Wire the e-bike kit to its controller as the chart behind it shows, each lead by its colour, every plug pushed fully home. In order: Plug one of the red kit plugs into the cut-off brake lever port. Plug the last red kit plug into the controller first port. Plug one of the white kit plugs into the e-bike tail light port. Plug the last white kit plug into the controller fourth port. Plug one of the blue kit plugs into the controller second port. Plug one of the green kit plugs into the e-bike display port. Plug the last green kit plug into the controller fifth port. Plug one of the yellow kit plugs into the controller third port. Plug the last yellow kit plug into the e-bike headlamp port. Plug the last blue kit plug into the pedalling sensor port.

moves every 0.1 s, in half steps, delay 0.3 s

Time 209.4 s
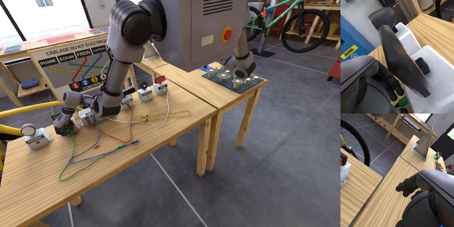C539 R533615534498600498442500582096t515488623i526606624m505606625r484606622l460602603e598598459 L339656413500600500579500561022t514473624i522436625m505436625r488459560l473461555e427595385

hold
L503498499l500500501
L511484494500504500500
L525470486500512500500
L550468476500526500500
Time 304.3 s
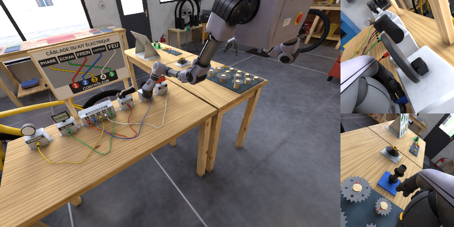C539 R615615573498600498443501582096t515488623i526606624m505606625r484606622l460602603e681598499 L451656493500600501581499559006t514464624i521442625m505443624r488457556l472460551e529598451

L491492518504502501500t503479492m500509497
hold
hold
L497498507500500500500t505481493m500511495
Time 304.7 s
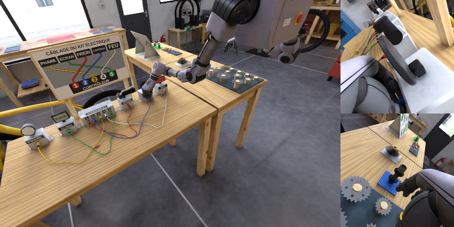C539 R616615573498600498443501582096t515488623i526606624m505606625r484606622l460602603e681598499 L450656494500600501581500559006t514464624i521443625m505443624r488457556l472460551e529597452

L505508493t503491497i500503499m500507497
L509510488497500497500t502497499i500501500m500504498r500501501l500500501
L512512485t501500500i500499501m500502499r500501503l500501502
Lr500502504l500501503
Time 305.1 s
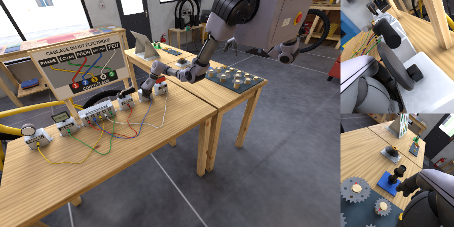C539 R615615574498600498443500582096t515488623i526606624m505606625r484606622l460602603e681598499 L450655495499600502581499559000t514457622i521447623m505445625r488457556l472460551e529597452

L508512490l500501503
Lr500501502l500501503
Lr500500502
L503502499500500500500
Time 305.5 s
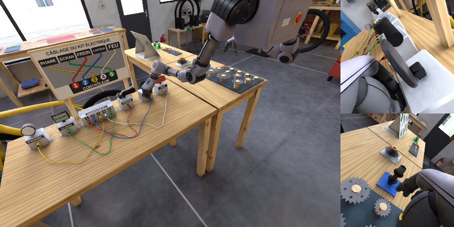C539 R615615574498600498443500582096t515488623i526606624m505606625r484606622l460602603e681598499 L450655494500600501581499559000t516457622i521445624m505445625r488459559l473461553e529598451

hold
Lt500499500m500502499
Lt500498500m500503499
L500500500t501497499i500502499r500500499l500500499
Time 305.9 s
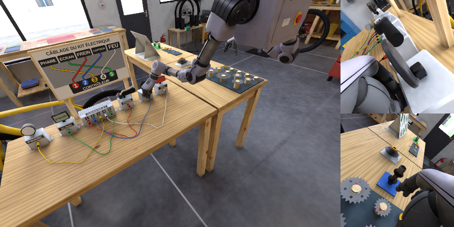C539 R615615574498600498443500582096t515488623i526606624m505606625r484606622l460602603e681598499 L450655494500600502581499559000t516457622i521445624m505445624r489459561l473462555e529598451

Lt501496499i500503499
Lt501495498m500504498r500500498
Lt501500500i500501500m500501499
Li500499500r500499500
Lt500502500i500498500m500499499r500500501l500500501
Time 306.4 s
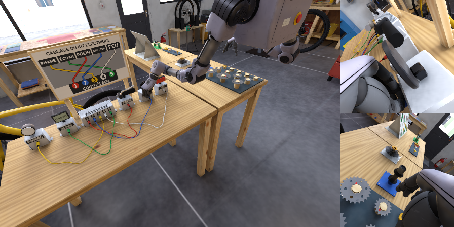C539 R615615574498600498443500582096t515488623i526606624m505606625r484606622l460602603e681598499 L450655494500600501581499559000t515457622i521446624m505446625r488459560l473462555e529598451

Lt500509502i501493501m500493501r500501504l500500503
Lt500516502i501488501m500487502r500501505l500501504
Lt500517502i501487501m500487502r500501505l500501504
Lt499512500
L500500500t499506500m500496500
Lt500502500
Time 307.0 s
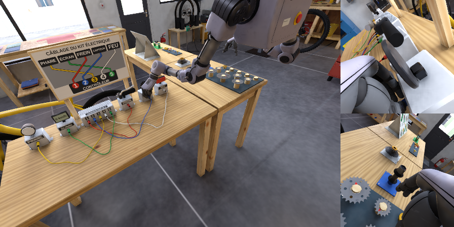C539 R615615574498600498443500582096t515488623i526606624m505606625r484606622l460602603e681598499 L450655494500600501581499559010t516464624i522439625m505439625r489460563l473462557e529598451

hold
hold
hold
L505488491
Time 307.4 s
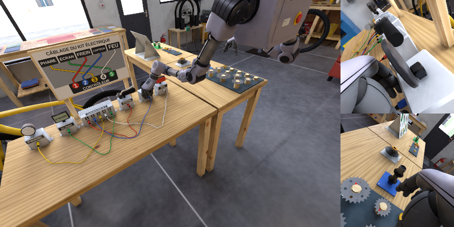C539 R615615574498600498443500582096t515488623i526606624m505606625r484606622l460602603e681598499 L450655494500600501581499559030t515476624i522430626m505431626r489460566l473463559e529598451

L514468480500502500500
L525450463500508500500
L537436448500516500500
L543430439500522500500
L546428436500524500500
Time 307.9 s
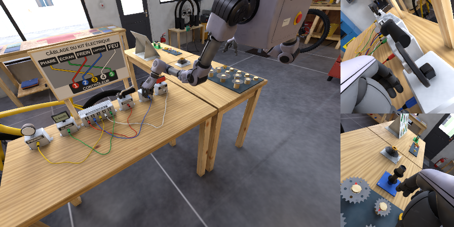C539 R615615574498600498443500582096t515488623i526606624m505606625r484606622l460602603e681598500 L453650491500600502582499558030t515476624i522430626m505431626r489460566l473463560e531599448

L544430436500524500500
L544430436500526500500
L543430437498526499500
L543428437498524499500
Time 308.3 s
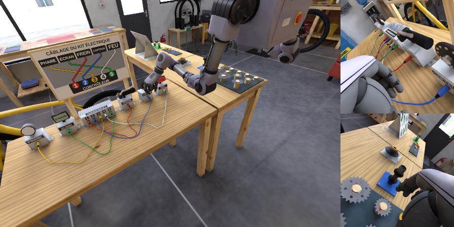C539 R615615574498600498443500582096t515488623i526606624m505606625r484606622l460602603e681598500 L462635478500600502590499544030t515476624i522430626m505431626r489460566l473463560e540605433

L538438446501522498500
L532450455501518498500
L519472473499510497500
L508488490
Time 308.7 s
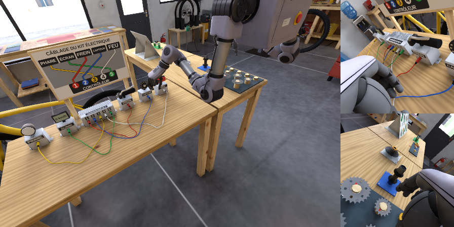C539 R615615574498600498443500582096t515488623i526606624m505606625r484606622l460602603e681598500 L472619464500600502596500527030t515476624i522430626m505431626r489460566l473463560e545606417

L501498498500502500500
hold
L500500500
hold
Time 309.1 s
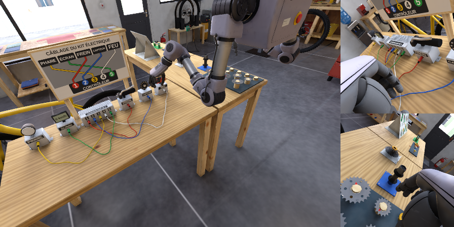C539 R615615574498600498443500582096t515488623i526606624m505606625r484606622l460602603e681598500 L475614459501600502598499520030t515476624i522430626m505431626r489460566l473463560e544606408

hold
hold
hold
hold
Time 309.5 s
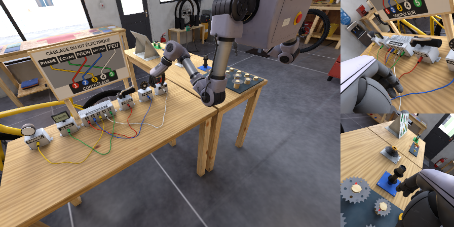C539 R615615574498600498443500582096t515488623i526606624m505606625r484606622l460602603e681598499 L475614459500600502598499519030t515476624i522430626m505431626r489460566l473463560e544606408

hold
hold
hold
hold
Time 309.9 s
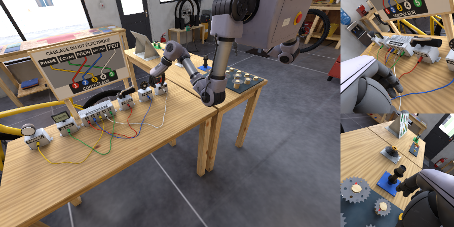C539 R615615574498600498443500582096t515488623i526606624m505606625r484606622l460602603e681598499 L475614459500600502598499519030t515476624i522430626m505431626r489460566l473463560e544606408

hold
hold
hold
hold
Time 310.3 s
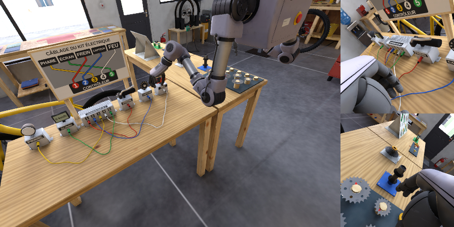C539 R615615574498600498443500582096t515488623i526606624m505606625r484606622l460602603e681598499 L475614459500600502598499519030t515476624i522430626m505431626r489460566l473463560e544606408

done
